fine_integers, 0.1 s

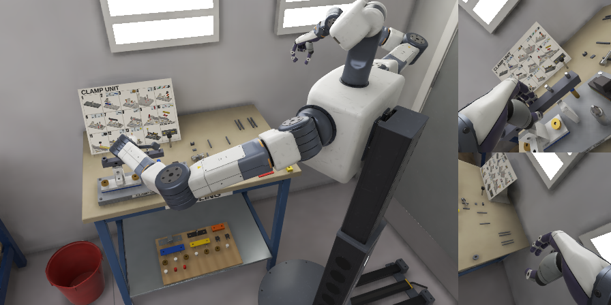R 451 -399 386, 0 -1 -100, 99 17 0, 36, tips 15 21 124, 24 72 125, 6 72 125, -10 40 66, -22 39 59. L 684 369 159, 24 -10 -97, -78 58 -25, 14, tips 15 -31 124, 21 -61 126, 4 -60 125, -12 -58 121, -27 -56 109. Base. Camera -261 879 1015, 51 -58 -63, -74 -67 2
45070,-39938,38558,20180,23994,-73,3560,1474,2147,12439,2380,7205,12520,649,7209,12539,-990,4044,6575,-2158,3887,5925,68433,36917,15885,-13407,26372,-3017,1414,1546,-3127,12449,2129,-6102,12584,401,-5980,12544,-1249,-5840,12127,-2718,-5580,10898,0,0,0

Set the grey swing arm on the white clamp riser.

44950,-40081,38557,20179,23990,-56,3575,1476,2070,12437,2381,7201,12522,651,7203,12542,-993,4048,6577,-2133,3881,5927,68332,36905,16039,-13313,26209,-3306,48,1706,-6128,11150,2007,-4214,11820,436,-5194,12189,-1210,-5478,11983,-2713,-5558,10888,0,13,0
